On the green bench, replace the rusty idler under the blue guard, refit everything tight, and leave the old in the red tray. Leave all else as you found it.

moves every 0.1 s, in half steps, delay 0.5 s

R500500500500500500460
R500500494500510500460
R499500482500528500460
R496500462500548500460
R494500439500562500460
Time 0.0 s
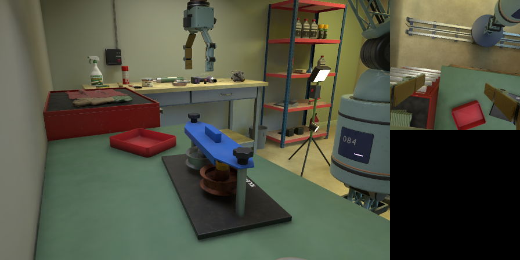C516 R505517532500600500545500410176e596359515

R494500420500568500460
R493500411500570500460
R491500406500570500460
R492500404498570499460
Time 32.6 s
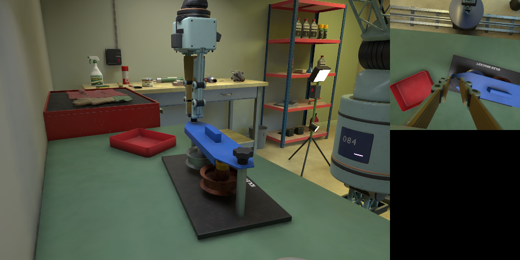C516 R500539437500600500547500412031e581373466

R500490500
R502480501499502502500
R515470506500516500500
R533470515500536500500
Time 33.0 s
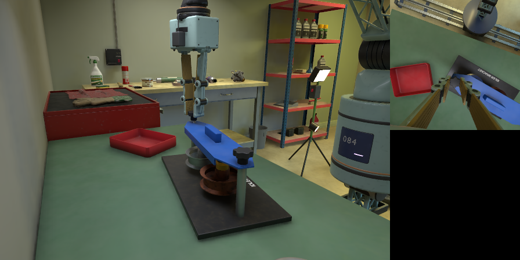C516 R500538437500600500562500422031e581373465

R561480529500556500500
R583498540501570498500
R592522544501578498500
R589544541502580496500
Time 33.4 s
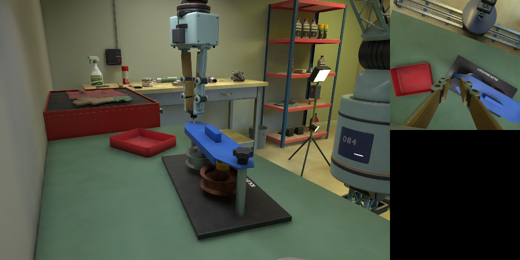C516 R500535437500600500561500421031e582372466

R578566536502580496500
R561584529502580496500
R543600522502580496500
R529604514501576498500
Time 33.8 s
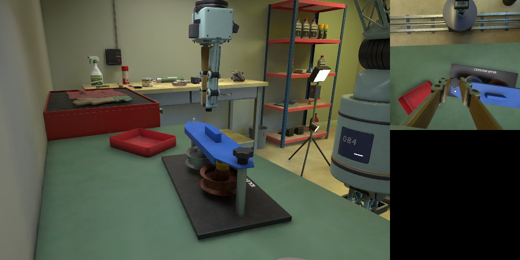C516 R511532443499600499529500404031e591364470

R517592507501562498500
R507574503500544500500
R502552501499522502500
R500534500499508502500
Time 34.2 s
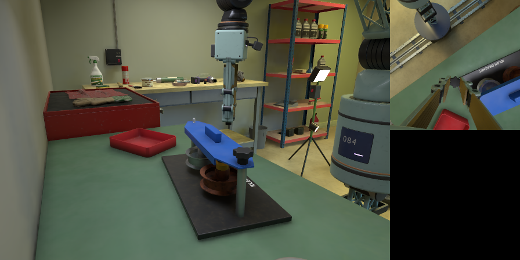C516 R528545450499600500471499404031e592363471

R502516501
R500508500
R500504500
hold
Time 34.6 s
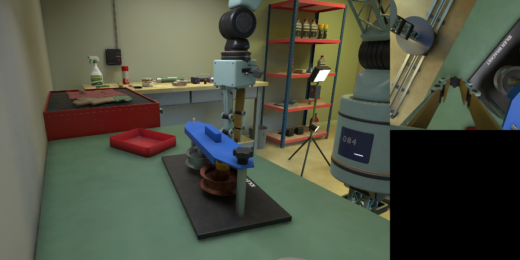C516 R532566452501600500430501428031e580373468

hold
hold
R500500500500500500513
hold
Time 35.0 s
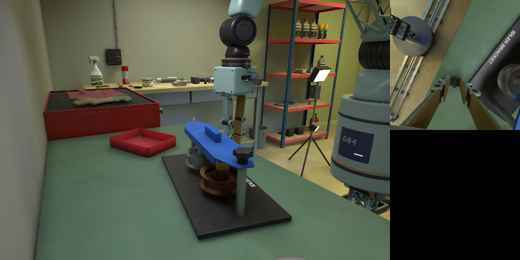C516 R532569452500600500429500429031e576377466

hold
hold
R500496500
R500492500
R500484500
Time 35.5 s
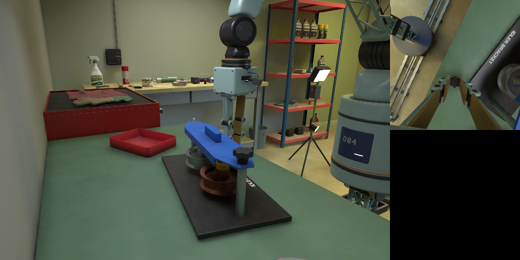C516 R532570452500600500429500429031e576377466

R500476500
R501458498500502500503
R499436493500504500500
R498416480500508500500
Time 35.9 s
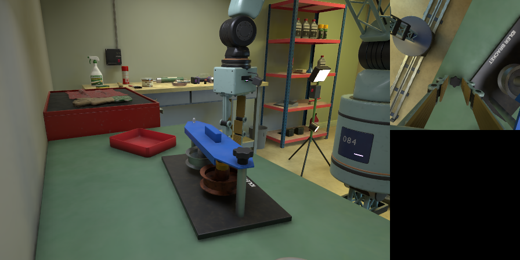C516 R532570452500600500429500429044e576377466

R495406459501512498500
R492412436501516498500
R491424416501516498500
R490438403500514500500
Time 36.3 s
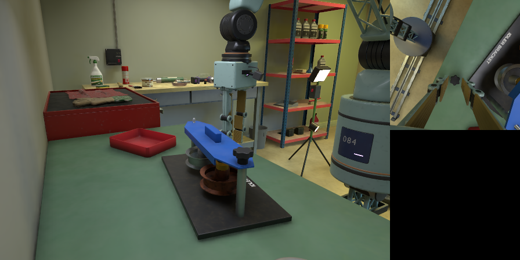C516 R532564452500600500429500430045e580373468

R487450395498514499500
R487462389498516499500
R485472388498516499500
R487480384498516499500
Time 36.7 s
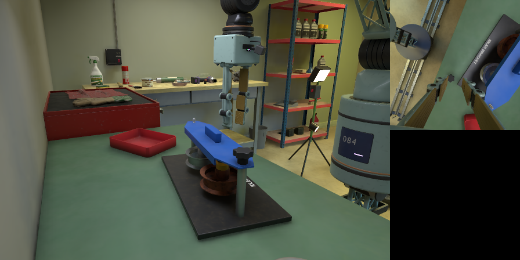C516 R531548446499600500425500434047e593364467

R487486384496514498500
R487490383496514500500
R487492383496514500500
R487496383497516501500
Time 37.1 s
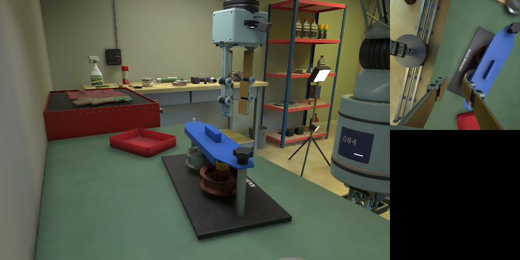C516 R528535424500600501417500444047e599362459

R487502384497516501500
R488504387496514500500
R487508395495514502500
R489512416495514502500
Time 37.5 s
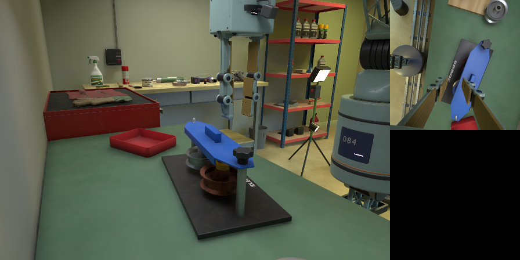C516 R526531400500600502411501454047e599367447

R495516444496510500500
R498514473496506500500
hold
R499502497
